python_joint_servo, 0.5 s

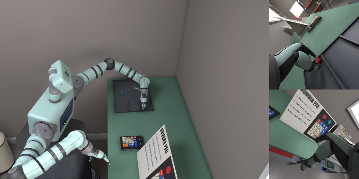R joints 74 103 -39 136 -120 90 -147, 420 -281 224, 0 0 -100, 100 0 0, 81, tips 13 -10 103, 18 89 104, 3 90 105. L joints 81 82 -90 75 -50 67 75, 535 380 28, 2 -6 -100, -30 95 -6, 17, tips 12 -19 105, 12 -60 106, 5 -37 62. Torso joints 201. Camera 723 -985 1331, -14 76 -63, 98 21 3
right.servo_j([1.299, 1.799, -0.673, 2.367, -2.097, 1.568, -2.562])
right.gripper.move(0.081)
right.move_thumb(0.013, -0.010, 0.103)
right.move_index(0.018, 0.089, 0.104)
right.move_middle(0.003, 0.090, 0.105)
left.servo_j([1.407, 1.437, -1.573, 1.313, -0.870, 1.175, 1.308])
left.gripper.move(0.017)
left.move_thumb(0.012, -0.019, 0.105)
left.move_index(0.012, -0.060, 0.106)
left.move_middle(0.005, -0.037, 0.062)
torso.move(0.201)

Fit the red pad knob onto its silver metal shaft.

left.servo_j([1.392, 1.441, -1.571, 1.300, -0.863, 1.181, 1.283])
left.move_thumb(0.013, -0.019, 0.105)
left.move_index(0.012, -0.060, 0.105)
